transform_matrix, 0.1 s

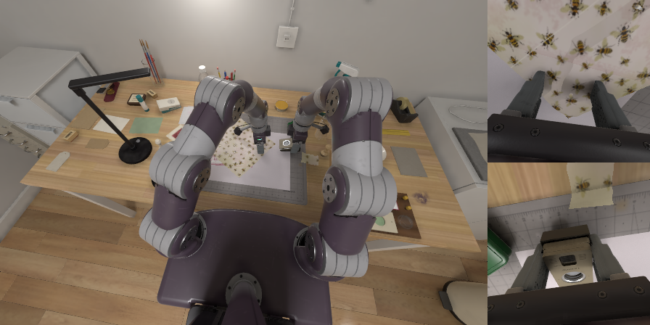R 493 -158 40, 0 -2 -100, -100 0 0, 56. L 490 -9 18, 3 -13 -99, 99 14 1, 64. Base. Camera 8 8 684, 49 6 -87, 13 -99 0
right matrix: 0.002 -1.000 -0.004 0.493 -1.000 -0.002 -0.019 -0.158 0.019 0.004 -1.000 0.040; gripper: 0.056
left matrix: -0.135 0.991 0.025 0.490 0.982 0.137 -0.126 -0.009 -0.128 0.008 -0.992 0.018; gripper: 0.064
base: 0.000 0.000 0.000

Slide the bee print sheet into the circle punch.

right matrix: 0.002 -1.000 -0.004 0.494 -1.000 -0.002 -0.019 -0.158 0.019 0.004 -1.000 0.041; gripper: 0.046
left matrix: -0.128 0.990 0.061 0.489 0.951 0.139 -0.276 -0.005 -0.282 0.022 -0.959 0.014; gripper: 0.065
